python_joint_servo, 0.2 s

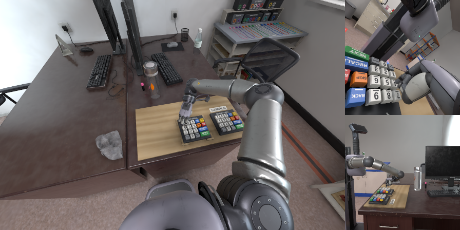R joints 104 43 52 82 155 94 60, 391 -145 63, -33 13 -94, -75 57 34, 0, tips 18 37 67, 15 41 105, 5 36 62, -8 34 56. Torso joints 670. Base. Camera 122 -18 572, 56 -13 -82, -22 -97 0
arm.servo_j([1.811, 0.742, 0.902, 1.434, 2.708, 1.647, 1.051])
arm.gripper.move(0.000)
arm.move_thumb(0.018, 0.037, 0.067)
arm.move_index(0.015, 0.041, 0.105)
arm.move_middle(0.005, 0.036, 0.062)
arm.move_ring(-0.008, 0.034, 0.056)
torso.move(0.670)
base.move(0.000, 0.000, 0.000)

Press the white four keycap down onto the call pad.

arm.servo_j([1.818, 0.744, 0.903, 1.437, 2.710, 1.650, 1.055])
arm.move_thumb(0.019, 0.037, 0.068)
arm.move_index(0.014, 0.041, 0.105)
